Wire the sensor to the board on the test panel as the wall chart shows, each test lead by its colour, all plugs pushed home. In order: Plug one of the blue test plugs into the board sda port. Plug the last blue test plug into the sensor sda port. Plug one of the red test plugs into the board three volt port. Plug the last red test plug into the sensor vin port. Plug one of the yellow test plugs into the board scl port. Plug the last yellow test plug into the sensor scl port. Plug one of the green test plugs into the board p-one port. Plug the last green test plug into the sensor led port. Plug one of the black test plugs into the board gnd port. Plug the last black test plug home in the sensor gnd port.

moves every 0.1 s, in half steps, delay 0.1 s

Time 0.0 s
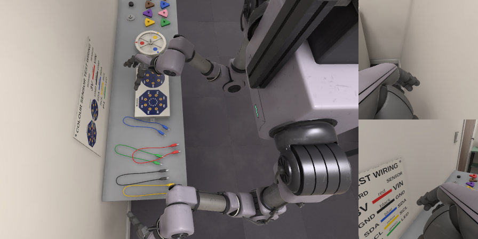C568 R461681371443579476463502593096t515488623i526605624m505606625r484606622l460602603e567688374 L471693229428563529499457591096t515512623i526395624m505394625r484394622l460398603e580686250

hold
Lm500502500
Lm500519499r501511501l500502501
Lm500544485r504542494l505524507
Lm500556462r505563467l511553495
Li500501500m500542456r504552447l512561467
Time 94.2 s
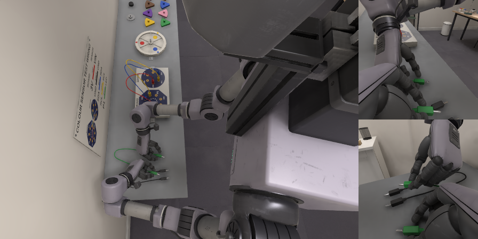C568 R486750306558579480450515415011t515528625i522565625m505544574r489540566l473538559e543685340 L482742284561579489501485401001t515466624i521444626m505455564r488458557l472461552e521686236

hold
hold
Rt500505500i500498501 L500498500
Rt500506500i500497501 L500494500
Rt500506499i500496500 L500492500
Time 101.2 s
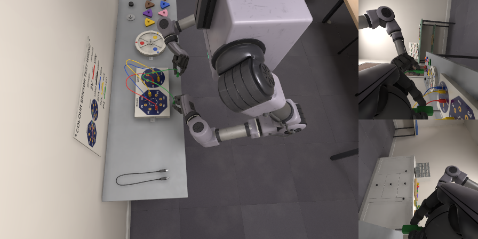C568 R508714403484561423589474461000t515536624i521558626m505545563r488543557l472540552e562668471 L505714360430562536474525407001t514465624i521443625m505455564r488457557l472460552e603663324

B515445531
B513452527
B511459523
R502500496 B509466519
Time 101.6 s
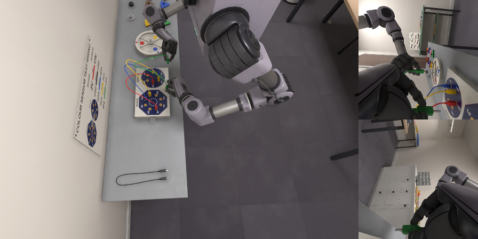C568 R495714422491561422592475470000t515536624i521558626m505545563r488543557l472540552e544668494 L497714379427562530482525405001t514465624i521443625m505455564r488457557l472460552e598663352

B507474515
B504483510
B502491505
hold
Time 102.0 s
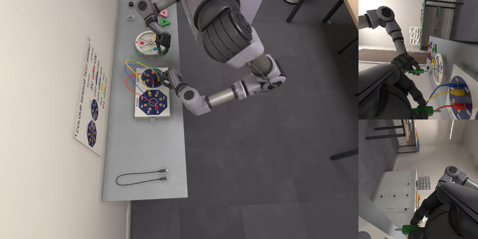C568 R489714430495561421593474474000t515536624i521558626m505545563r488543557l472540552e534668505 L492714388426562526487525404001t514465624i521443625m505455564r488457557l472460552e594663365

hold
hold
hold
R493508500 L495510499
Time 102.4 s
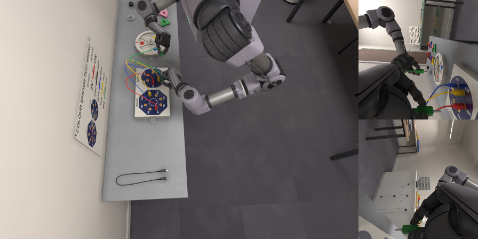C568 R489714430495561421593474474000t515536624i521558626m505545563r488543557l472540552e533668505 L492714388426562526487525404001t514465624i521443625m505455564r488457557l472460552e594663366

R482520494 L487524494
R466540490 L474544488
R453554489 L463560485
R444564485 L463568485
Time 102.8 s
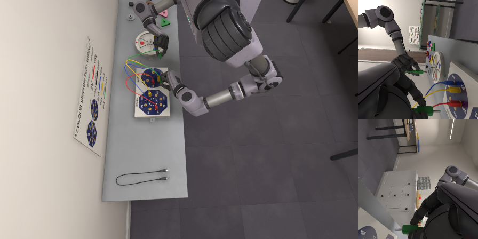C568 R485718429495561421593474474000t515536624i521558626m505545563r488543557l472540552e531672502 L490719387426562526487525404001t514465624i521443625m505455564r488457557l472460552e591666365

R444564480t502510497i499491497 L469564488t502491497i499508497m500500499
R453554472503502501500t502512496i499489496l500500499 L483552492500500500500t502489497i499510497
R464538463t503514495i499487495m500500499r500500499 L493540497t503488496i499512496r500500499l500500499
R477522455t503515494i499486494 L500526500t502490497i499510496
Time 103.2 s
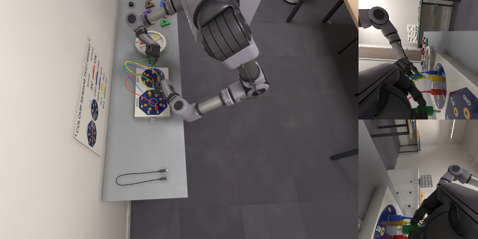C568 R474731425495561421593474474000t515536624i521558626m505545563r488543557l472540552e521680491 L483732385426561527487525404000t514464624i521443626m505455563r488457557l472460552e582673362

R485512448t503516494i499484494 L500516500t502494498i499507497
R488508446t503511496i499489496 L500508500
R490508450t502507498i499492498
R493506462t503507498 Lr500500501l500500501
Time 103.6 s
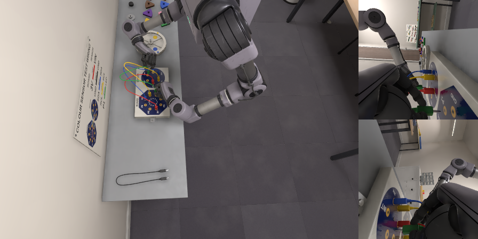C568 R470735415494562421593475473000t515537624i521558626m505545563r488543556l472540551e518684480 L483736384426561526487525404000t514465624i521443625m505455563r488457556l472460551e581674362

R494502475m500500501r500500501
hold
R499500498
hold
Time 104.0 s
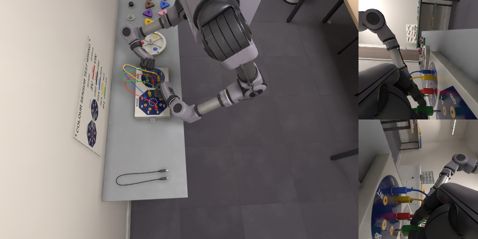C568 R469735409494562422593475473000t516537624i521558626m505545563r488543556l472540551e517685475 L483736385426562526487525404001t514465624i521443625m505455563r488457557l472460552e581674362

hold
hold
hold
L499500498
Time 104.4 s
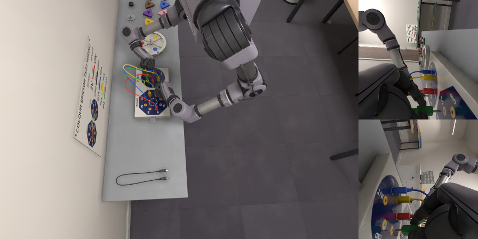C568 R469735409494562422593475473000t516537624i521558626m505545563r488543557l472540551e517685475 L483736385426562526487525404001t514465624i521443625m505455563r488457557l472460552e581674362

R502500499
hold
hold
hold
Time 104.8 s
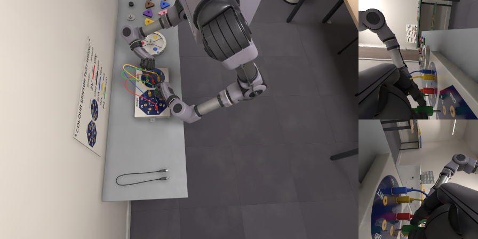C568 R469735409494562422593475473000t516536624i521558626m505545563r488543557l472540551e517685475 L483736384426562526487525404001t514465624i521443625m505455563r488457557l472460552e581674362

hold
R499502498 L501502502
R499506498 L502506503
R499508498 L501510502
R499508498 L500510500
R499508498 L501508497
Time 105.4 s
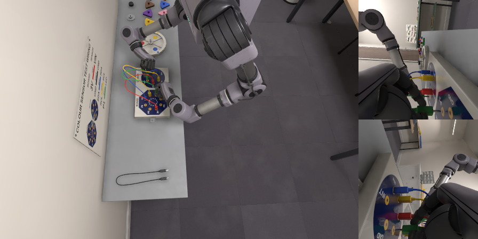C568 R469736409494562422593475473000t516536624i521558626m505545563r488543557l472540551e517686475 L483737385426562527487525404001t514465624i521443625m505455563r488457557l472460552e580674362

R497508499 L501508497
hold
Rt500508498i499491497l500500501
Rt501509497i499489496 Lt503493498i499508497
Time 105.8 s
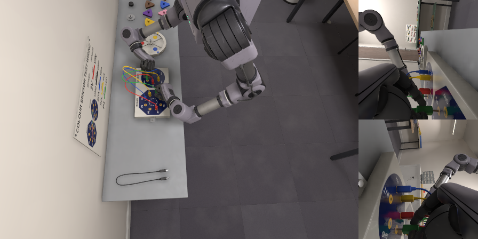C568 R469738409494562421593475473000t516537624i521558626m505545563r488543557l472540551e516686474 L483738384426561527487525404000t515465623i521443625m505455563r488457557l472460552e580675362

Rt501511496i499488495 Lt503491498i499510497
Rt501509497i499490496m500500499r500500499l500500499 Lt503489497i499511496r500500499l500500499
Rt502511496i499488495 Lt503487496i499513495
Rt501507498i499492497 Lt503486495i499515494
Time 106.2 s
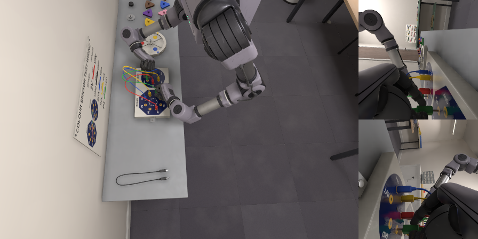C568 R469738409494562422593475473000t515537624i521558626m505545563r488543556l472540552e516686474 L483738384426562527487525404000t515464624i521443626m505455563r488457557l472460552e580675362

Rt502507498 Lt503485494i499517493
Rm500500501r500500501l500500501 Lt503486495i499515494m500500499
Lt503492497i499510496
R500502500t502510497i499489496 L499502498t503491497i499511496
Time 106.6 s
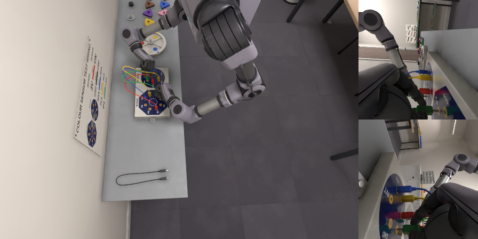C568 R469738409494562422593475473000t515536624i521558626m505545563r488543556l472540551e516686474 L483738384426562527487525404000t515464623i521443626m505455563r488457556l472460551e580675362

R498508501498500497500t502513496i499486495 L498508497503500498500t503489497i499513495
R498514501499500494500t502514495 L499512494506500499500t503486495i499515494
R496516500500500493500t503517494i499483493m500500499r500500499l500500499 L499516494506500499500t504483494i499518492
R496514498501500495500t504519493i498479491 L500516496506500499500t504480492i498521490
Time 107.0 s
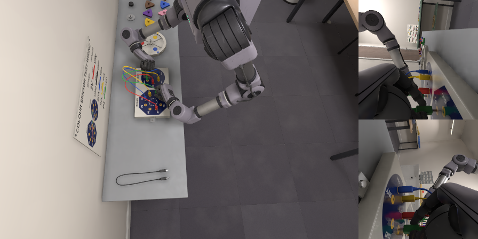C568 R469739409495561421592472473000t514538624i521558626m505545564r488543557l472540552e515686474 L483739384426561528487528405000t515464623i521443626m505455562r488457556l472460551e579675361

R496512498t505520492i498477489 L498514497t505478491i498524488
R497512499499500498500t507522491i498475487 L497514495t506476490i498527486
R496512500t508523489i498472485 L499514494t507475489i498529485
R495512499 L499514494t507476489
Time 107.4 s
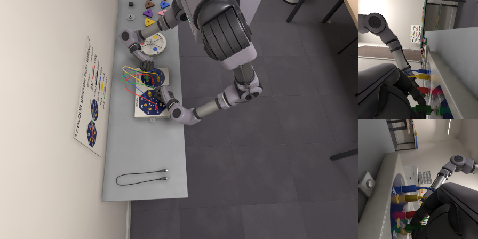C568 R468741409497561421592470474000t512541623i521556625m505545563r488543556l472540551e513686473 L483741384426561530487531406000t513462623i521443626m505455562r488457556l472460551e577676360

L497516495i498529485
R496512498t509522490 L497514495t508478490
R498512497 L498508497
R500512496t507522489 L499508498
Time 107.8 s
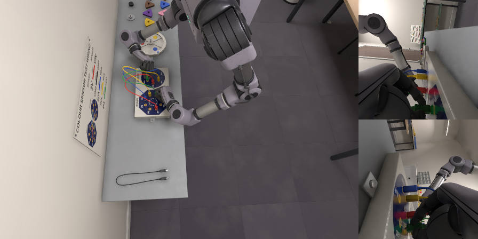C568 R468741410498560420591469474000t511542622i521558626m505545563r488543556l472540551e512686473 L483742384427561530487531406000t513460622i521442626m505455562r488457556l472460551e577677360

hold
R500508496
hold
hold
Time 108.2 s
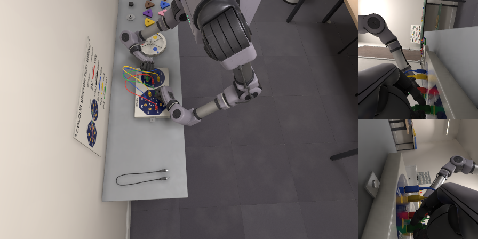C568 R468742409498561421591469474000t510542622i521558626m505545563r488543556l472540551e512686473 L483742384426561530487531406000t513461622i521442626m505455562r488457556l472460551e577677360

hold
hold
hold
R496502498t506516494i498480491 L499504498t506485494i498520491
R499500498t502504499i500495499 L499500498t502497499i500505498
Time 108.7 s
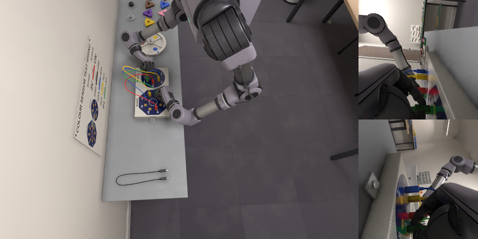C568 R469742409498561421591469474000t509541622i521558626m505545563r488543556l472540551e512686473 L483742384426561530487531406000t513461622i521442626m505455562r488457556l472460551e577677360

Rt500499500i500501500 L499500498t500501500i500499500
R498498501 L503498498
R501488513 L513488494
R503478528t500500499i500500499 L525476492t500501500i500500499
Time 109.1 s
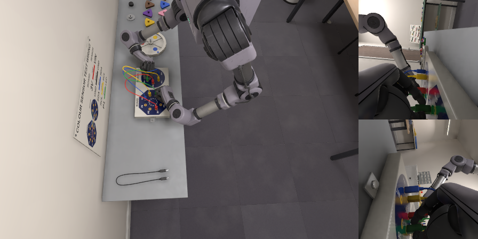C568 R468742410498561421591469474000t509539623i522560626m505545563r488543556l472540551e512686473 L483742384427561530487530406000t512463623i522440626m505455562r488457556l472460551e577676360

R508474544t500497499i500502499 L535462493t500503500i500498499
R510474555t502491501i500506500m500499504r500499504l500499503 L541452494t501507501i501494500m500501504r500501504l500501503
R517476567t504491502i501505500m500499506r500498506l501498505 L544434499t502507501m500501506r500502506l500501504
R524476570t504493502i500502500r500497507l501498506 L545424501t502506501i500498500r500503507l500501504
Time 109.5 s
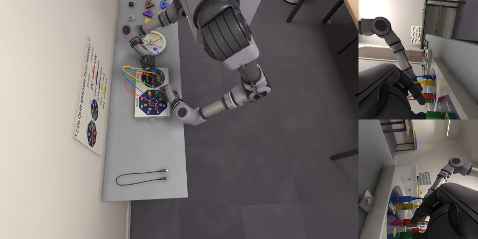C568 R470737418497561421591470473002t510536622i522562625m505545563r488542556l472540551e515684481 L490734382427561530487530406004t513465623i522438626m505456563r488458556l472460551e585671358

R537468553t503496501m500500506r500499505l500499505 L537430503m500500506r500501506l500501505
R550456528t502498501m500500506r500500504l500499504 L529446501t501502501m500500506r500500504l500501504
R564442505r500500503 L517468501m500500505r500500503l500501504
R568438496 Lm500500503
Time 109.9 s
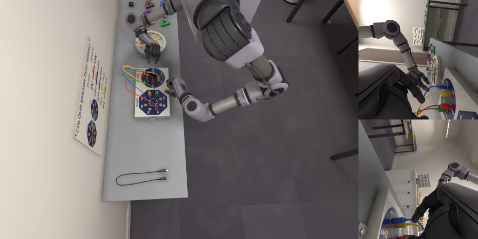C568 R477730428497561421591470473010t514529624i522564625m505544571r489540564l473538558e522678493 L498720382427561529487530405010t515471624i522435626m505457571r489460564l473462557e596662357

R555450495 Lr500500501
R535468495
R517484497
R506494499
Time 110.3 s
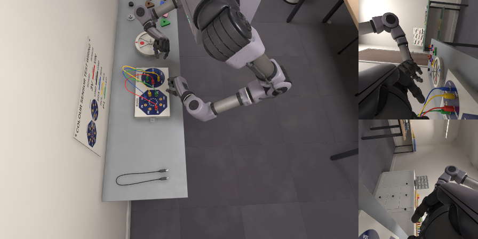C568 R488720428497562421592470473011t514529624i522564625m505544574r489540566l473537559e533672499 L499719382427561530487530406010t515471624i522435626m505457574r489460566l473462559e597661357

L500500500
hold
B500501500
B499505499
B498512498
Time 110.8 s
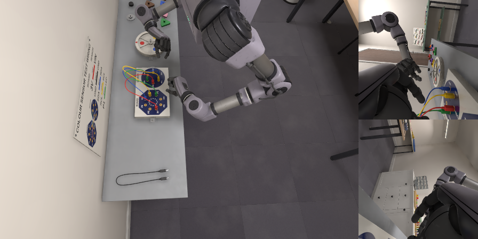C568 R489719427497561421591470473011t514529624i522564625m505544574r489540566l473537559e533672499 L499719382427561530487530406010t515471624i522435626m505457574r489460566l473462559e597661357

B496521497
B495530496
B493538495
B492545494
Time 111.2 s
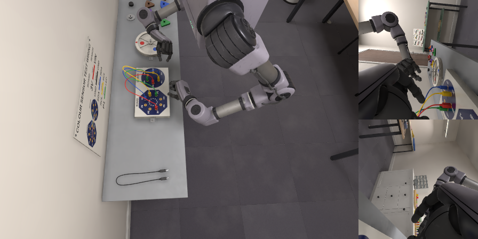C568 R492719421497561421591470473011t514529624i522564625m505544574r489540566l473537559e537672492 L502719376427561530486530406010t515471624i522435626m505457574r489460566l473462559e600661349

B491553493
B490559492
B489564492
B489567491
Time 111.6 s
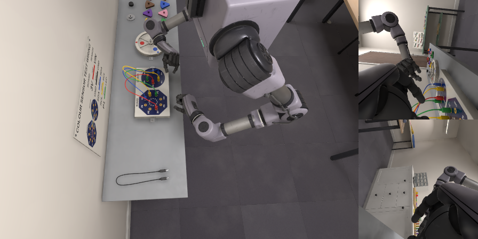C568 R501719402495561421591470471011t514529624i522564625m505544574r489540566l473537559e548672473 L510719357427561532485530406010t515471624i522435626m505457574r489460566l473462559e608661329

B488571490
B487573490
B487574490
B488572491
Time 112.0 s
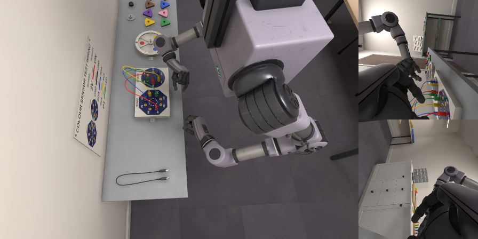C568 R513719376493561421590470469011t514529624i522564625m505544574r489540566l473537559e562672446 L521719331428561533482530406010t515471624i522435626m505457574r489460566l473462559e618661300

B488571491
B488569491
B489565491
B490560492
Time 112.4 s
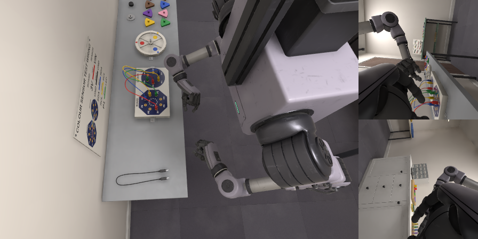C568 R525719349491561421589470466011t514529624i522564625m505544574r489540566l473537559e575672418 L531719304429561535479530407010t515471624i522435626m505457574r489460566l473462559e627661271

B491554493
B492549493
B493541494
B494533495
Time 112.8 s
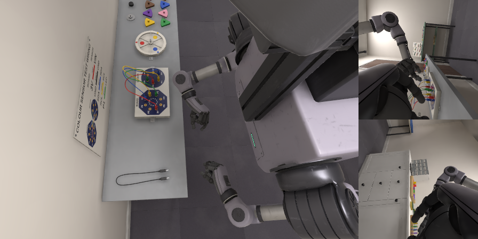C568 R534719328489561422588469464011t514529624i522564625m505544574r489540566l473537559e585672395 L539719282430561537477530407010t515471624i522436626m505457574r489460566l473462559e634661247

B495525497
B497516498
B499507499
hold
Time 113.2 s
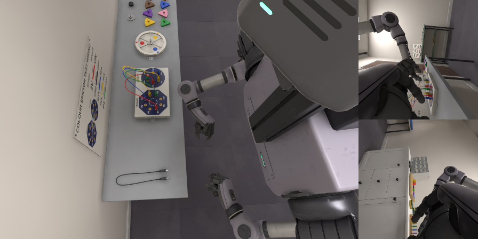C568 R538719318488561422588469463011t514529624i522564625m505544574r489540566l473537559e590672384 L542719272430561538476530408010t515471624i522436626m505457574r489460566l473462559e637661236

hold
hold
hold
hold
